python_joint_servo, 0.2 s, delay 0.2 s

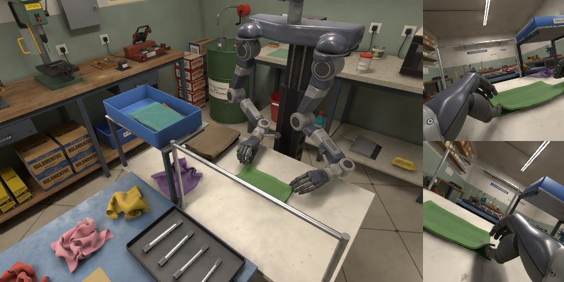R joints -90 -13 19 85 -85 -55 112, 388 54 41, 64 25 -73, 74 5 67, 25, tips 15 27 124, 21 67 125, 4 66 125, -13 67 122, -28 69 109. L joints 90 -9 -20 77 81 -92 -85, 372 294 42, 58 -55 -60, -74 -5 -67, 24, tips 15 -27 124, 21 -66 125, 4 -66 125, -13 -66 122, -28 -69 109. Torso joints 627. Base. Camera 1137 610 845, -55 -59 -58, -71 70 -5
right.servo_j([-1.570, -0.219, 0.339, 1.491, -1.478, -0.961, 1.956])
right.gripper.move(0.025)
right.move_thumb(0.015, 0.027, 0.124)
right.move_index(0.021, 0.067, 0.125)
right.move_middle(0.004, 0.066, 0.125)
right.move_ring(-0.013, 0.067, 0.122)
right.move_little(-0.028, 0.069, 0.109)
left.servo_j([1.576, -0.157, -0.344, 1.348, 1.418, -1.605, -1.491])
left.gripper.move(0.024)
left.move_thumb(0.015, -0.027, 0.124)
left.move_index(0.021, -0.066, 0.125)
left.move_middle(0.004, -0.066, 0.125)
left.move_ring(-0.013, -0.066, 0.122)
left.move_little(-0.028, -0.069, 0.109)
torso.move(0.627)
base.move(0.000, 0.000, 0.000)

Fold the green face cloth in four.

right.servo_j([-1.507, -0.281, 0.220, 1.588, -1.456, -1.021, 1.923])
right.gripper.move(0.024)
right.move_index(0.021, 0.068, 0.125)
right.move_little(-0.028, 0.068, 0.110)
left.servo_j([1.598, -0.149, -0.293, 1.396, 1.406, -1.686, -1.446])
left.move_middle(0.004, -0.067, 0.125)
left.move_ring(-0.013, -0.067, 0.122)
left.move_little(-0.028, -0.068, 0.110)
